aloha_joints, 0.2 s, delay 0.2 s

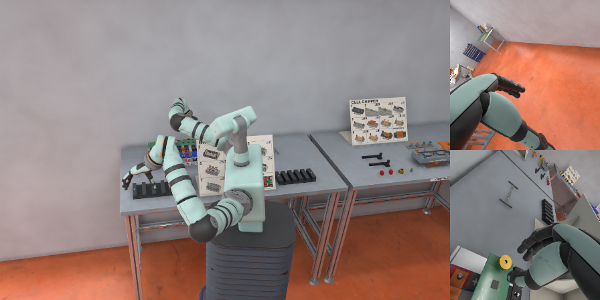R joints 107 34 116 79 -108 -105 134, 295 -607 182, 1 0 -100, -100 9 -1, 28, tips 13 19 105, 20 61 105, 5 58 105. L joints 115 95 -54 110 145 -124 89, 400 299 456, 0 0 -100, -100 0 0, 81, tips 13 10 103, 18 -89 104, 3 -90 105. Torso joints 244. Base. Camera 89 1380 1287, 2 -85 -52, -100 -4 4
[2.003, 1.650, -0.942, 1.912, 2.525, -2.164, 1.545, 1.00, 0.013, 0.010, 0.103, 0.018, -0.089, 0.104, 0.003, -0.090, 0.105, 1.865, 0.596, 2.019, 1.384, -1.893, -1.841, 2.336, 0.34, 0.013, 0.019, 0.105, 0.020, 0.061, 0.105, 0.005, 0.058, 0.105, 0.244, 0.000, 0.000, 0.000]

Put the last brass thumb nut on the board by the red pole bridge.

[2.010, 1.648, -0.942, 1.908, 2.530, -2.172, 1.549, 1.00, 0.013, 0.010, 0.103, 0.018, -0.089, 0.104, 0.003, -0.090, 0.105, 1.954, 0.437, 1.994, 1.346, -1.947, -1.821, 2.196, 0.38, 0.013, 0.018, 0.105, 0.020, 0.061, 0.105, 0.005, 0.061, 0.106, 0.243, 0.000, 0.000, 0.000]
